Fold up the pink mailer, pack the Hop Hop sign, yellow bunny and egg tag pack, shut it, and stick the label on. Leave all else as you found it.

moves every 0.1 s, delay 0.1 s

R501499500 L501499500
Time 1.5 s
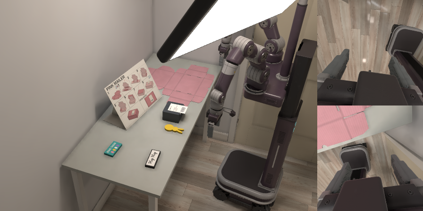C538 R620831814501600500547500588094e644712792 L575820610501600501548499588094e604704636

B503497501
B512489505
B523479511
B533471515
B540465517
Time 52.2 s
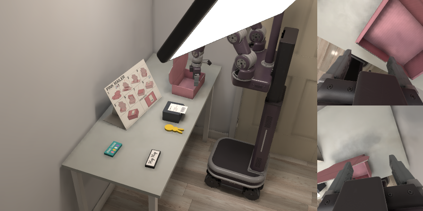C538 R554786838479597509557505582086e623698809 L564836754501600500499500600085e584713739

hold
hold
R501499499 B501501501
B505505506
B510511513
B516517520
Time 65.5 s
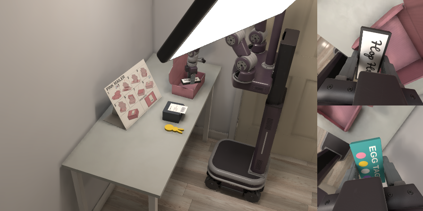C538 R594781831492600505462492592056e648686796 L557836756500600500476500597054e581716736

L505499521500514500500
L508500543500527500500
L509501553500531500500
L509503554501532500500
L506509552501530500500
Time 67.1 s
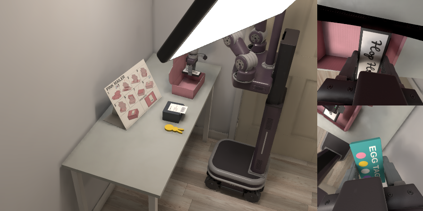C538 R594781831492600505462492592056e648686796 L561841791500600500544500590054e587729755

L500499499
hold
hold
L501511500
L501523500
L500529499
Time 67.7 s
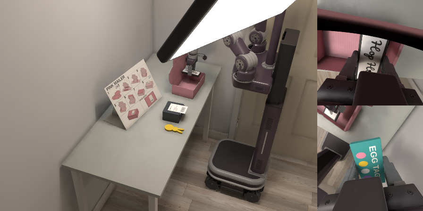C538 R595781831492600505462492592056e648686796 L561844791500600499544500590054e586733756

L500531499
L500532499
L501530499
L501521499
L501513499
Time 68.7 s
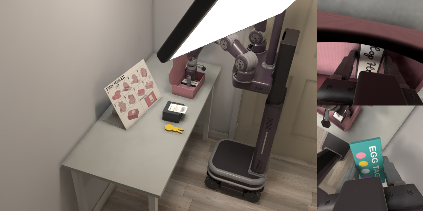C538 R594781831492600505462492592056e648686796 L560864791500600500544500590068e583749760

L501499499
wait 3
L500489499
L500478499
L501469499
L501463499
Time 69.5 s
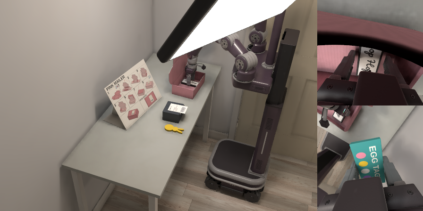C538 R594781831492600505462492592056e648686796 L560858791500600500544500590068e584742758

L501460498
L500462495500498500500
L498469480500491500500
L496477463500483499500
L493485456500475499500
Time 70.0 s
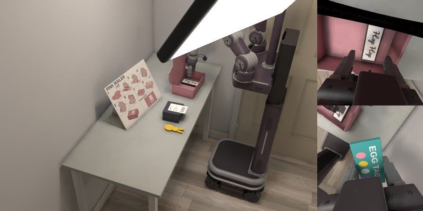C538 R595781831492600505462493592056e648686796 L560841788499600500538500592068e586728753

R499502497500499500500 L491491455499470499500
R496520493500492499500 L489494455499469500500
R492539489500484498500 L487496456499468500500
R490546487500481498500 L486498458499468500500
R489548486500481498500 L486498458500468500500
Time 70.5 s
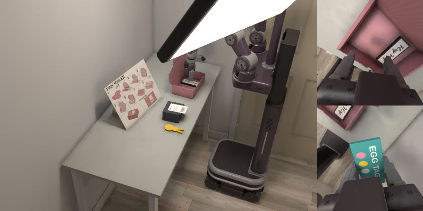C538 R592793828494600503448494585056e639691800 L554836762500600500480500598068e580718737

R490548486500481498500 L486498457500468500500
R490547486500480498500 L486498458500468500500
R490547486500480499500 L486498458499468500500
R490548486500481499500 L486498459499468500500
R490548486499481499500 L486499459499468500500
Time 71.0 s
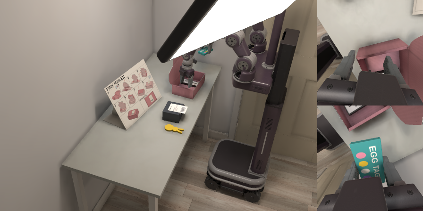C538 R586817822498600501423498564056e623701804 L546835742500600501433499574068e576715726

R491544487499482499500 L485499459500468500503
R495527492500489500500 L485499459500468500500
L486499459499468500500
L487498459499468500500
R501499500 L487498459499468500500
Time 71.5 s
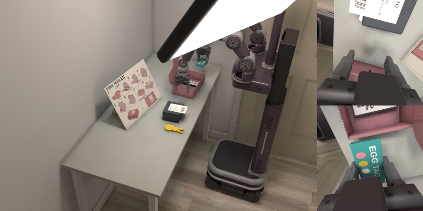C538 R582834817500600500410500544056e611714806 L537834719500600501401500517071e570715710

L485499459499468500500
L484499459499468500500
L485499458499468501500
L485500457499469501500
L485501457500469500500
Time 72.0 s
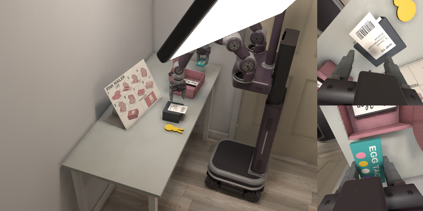C538 R582834817500600500410500544056e611714806 L529834697500600500409500458071e566718696

L485503457500468500500
L485506457499468501500
L485510456499468501500
L485517457499472500500
L487523462499477500500
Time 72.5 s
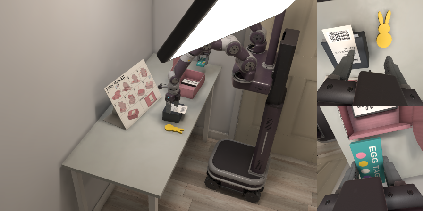C538 R582834817500600500410500544056e611714806 L520838674500600501448501415071e562727681

L492516476499487501500
hold
L501499499499499501500
hold
hold
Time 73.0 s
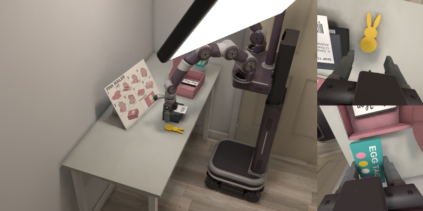C538 R582834817500600500410500544056e611714806 L517844666500600500462500407071e560732678

R501499500
hold
R501499501 L501499501
R501500502
R501500502
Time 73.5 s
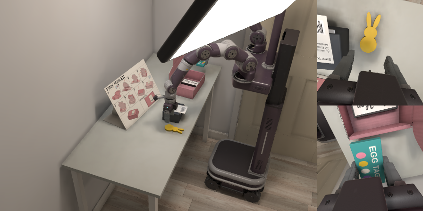C538 R582834817500600500410500544056e611714806 L517844666500600500462500407071e560732678

hold
hold
L502514503
L503529505
L502535504500501500500
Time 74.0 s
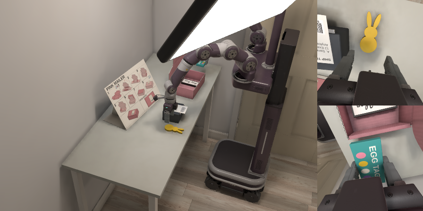C538 R582834817500600500410500544056e611714806 L518848666500600500462500407071e558737678

L502533502
L502527501
L501520500
L501512500
L501506501500500501479
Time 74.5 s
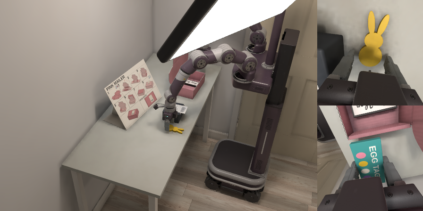C538 R582834817500600500410500544056e611714806 L518864667501600500462500408071e556748677

L501502501
hold
hold
L501499500500500500490
L501499500500500500490
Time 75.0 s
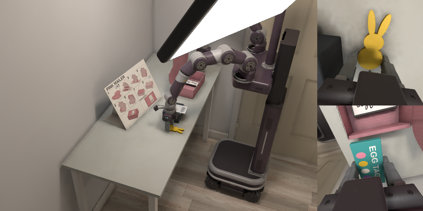C538 R582835817500600500410500544056e611714806 L518865667500600500462500408055e556749677

L501498500500500500490
L501493500
L501485500
L501472501
L502461501
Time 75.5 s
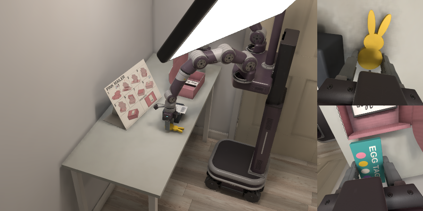C538 R582835817500600500410500544056e611714806 L518861667500600500462500408054e556747677

L502455501
L503455503500502499500
L509464516500513499500
L516475529500525499500
R501499501 L519484535500531500500
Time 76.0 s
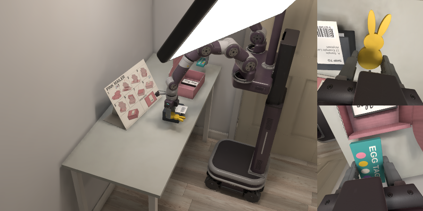C538 R582835817500600500410500544056e611714806 L521839673500600500445499417054e563726683

L519490536500533499500
L518494536500533499500
L518496536500533499500
L519498536501533499500
L518498536501533500500
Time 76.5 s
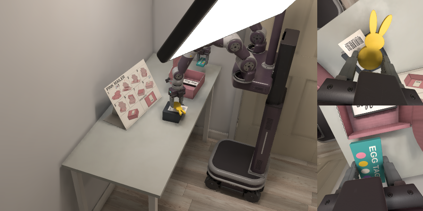C538 R582834817500600500410500544056e611714806 L529836690500600499409500458054e566719692

Re501500500 L518498536500533500500e503492522
L518498535500533499500
L518499535500534499500
L518499535501534500500
L518499535501533500500
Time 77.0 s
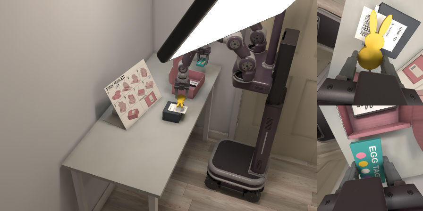C538 R582834817500600500410500544056e611714806 L539835711500600500403500525054e570715707

L517499534500533500500
L517499534500533499500
L517499534500533499500
L517500534501534500500
L516500534501534500500
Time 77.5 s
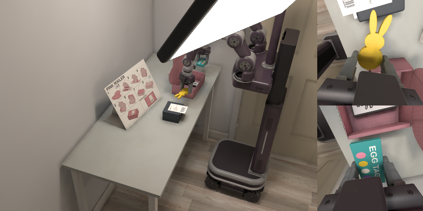C538 R582834817500600500410500544056e611714806 L548835729500600500436500577054e575713719

L516500534500533500500
L515500534500533500500
L514501534500533499500
L513502535500533499500
L511503536501533500500
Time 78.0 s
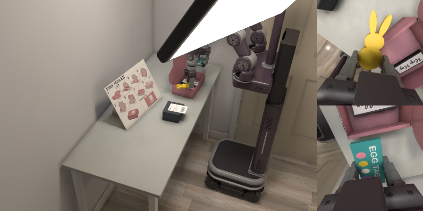C538 R582834817500600500410500544056e611714806 L555836747500600499493501600054e580715731

L508505537501533500500
L505509541501532500500
L503512542501529500500
L502509527500518500500
hold
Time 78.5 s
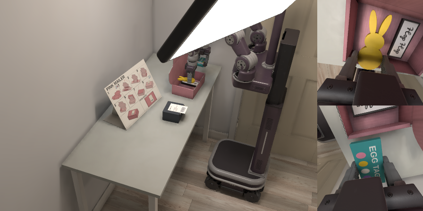C538 R582835818500600500410500544056e611714806 L558841766500600499543501590054e582722743

hold
hold
hold
L501511502
L502523504
